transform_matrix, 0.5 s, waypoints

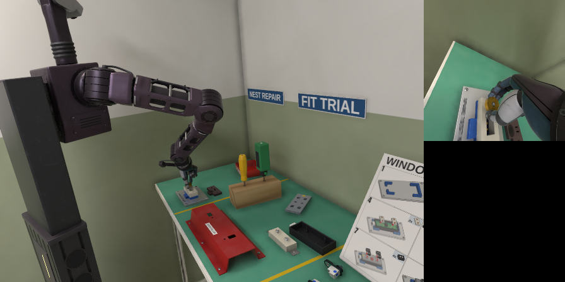R 391 -77 51, -1 0 -100, 83 56 -1, 22, tips 9 23 104, 21 56 105, 5 58 105, -8 36 47, -18 35 42. Base. Camera -308 -937 549, 68 67 -28, 67 -73 -11
matrix: -0.555 0.832 -0.009 0.391 0.832 0.555 0.001 -0.077 0.005 -0.007 -1.000 0.051; gripper: 0.022; thumb: 0.009 0.023 0.104; index: 0.021 0.056 0.105; middle: 0.005 0.058 0.105; ring: -0.008 0.036 0.047; little: -0.018 0.035 0.042
base: 0.000 0.000 0.000

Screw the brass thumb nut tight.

matrix: -0.598 0.800 0.049 0.400 0.800 0.600 -0.023 -0.087 -0.048 0.026 -0.999 0.075; gripper: 0.071; thumb: 0.012 -0.006 0.104; index: 0.020 0.087 0.105; middle: 0.004 0.087 0.105; ring: -0.008 0.034 0.052; little: -0.018 0.034 0.045
